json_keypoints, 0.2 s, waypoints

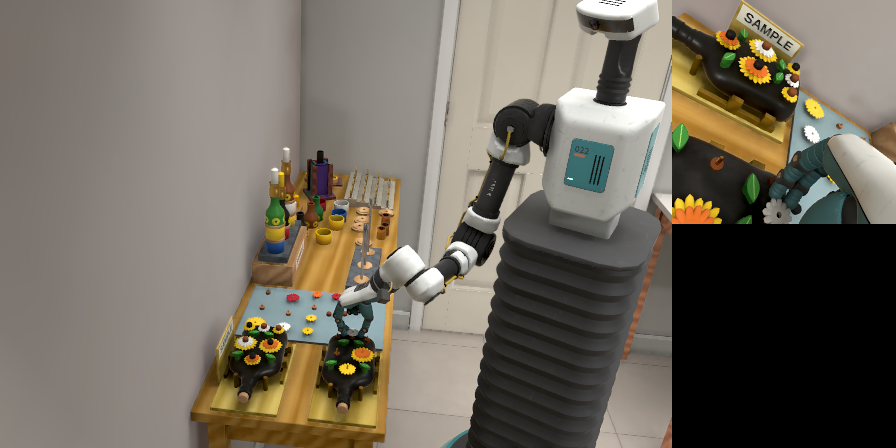R 381 -384 86, 0 0 -100, 26 -97 0, 23, tips 15 28 124, 24 66 125, 6 66 125, -10 43 56, -22 42 51. Base. Camera 1440 233 977, -75 -48 -45, -55 83 4
{"arm": {"points": [381.6, -384.9, 206.2, 375.8, -363.5, 86.3, 386.9, -405.3, 86.1], "thumb": [15.0, 27.7, 124.2], "index": [23.7, 65.8, 125.4], "middle": [6.1, 66.3, 125.0], "ring": [-9.8, 42.9, 56.4], "little": [-22.2, 42.0, 51.4]}, "base": [0.0, 0.0, 0.000]}

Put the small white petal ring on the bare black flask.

{"arm": {"points": [381.7, -385.2, 201.7, 377.9, -370.9, 81.7, 385.2, -398.4, 81.6], "thumb": [15.8, 35.4, 122.5], "index": [22.8, 60.9, 124.3], "middle": [6.1, 62.6, 123.9], "ring": [-9.9, 43.0, 56.2], "little": [-21.9, 42.0, 51.4]}, "base": [-0.1, 0.0, 0.000]}
